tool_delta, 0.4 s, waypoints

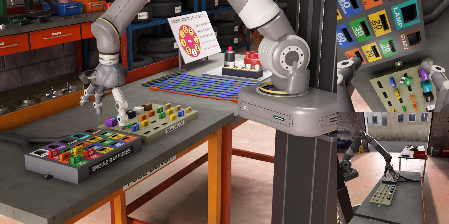R -195 486 1573, -4 100 6, -60 -7 80, 120, tips 0 -75 176, 30 124 157, 0 68 178, -30 125 157. Base. Camera 563, 0 29 96, 100 2 0

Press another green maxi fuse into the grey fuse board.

R479512502501498532473t500512499i500500500m500481500r500500501 B500500500
